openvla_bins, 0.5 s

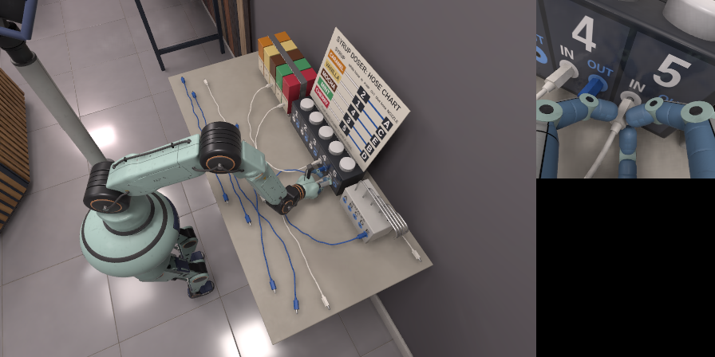R 221 1 1186, 72 -30 62, 53 82 -22, 14, tips 0 -17 133, 8 5 130, -15 11 133. Base. Camera 1086, -1 -49 -87

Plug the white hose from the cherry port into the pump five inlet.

120 130 129 130 139 116 15 128 134 128 128 128 130 132 124 128 128 128 128
